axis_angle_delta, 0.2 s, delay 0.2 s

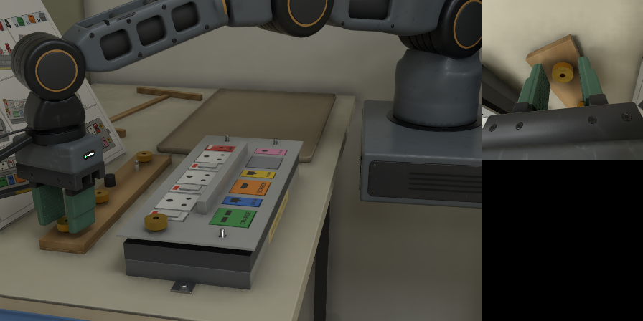R 539 430 36, -1 1 -100, 95 -32 -1, 39. Base. Camera 189 1116 381, 17 -92 -35, -98 -18 -1

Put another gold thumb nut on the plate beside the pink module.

position: 0.0 0.0 -0.3; rotation: 0.19 -0.98 -0.01 0.2
base: 0.0 0.0 0.0
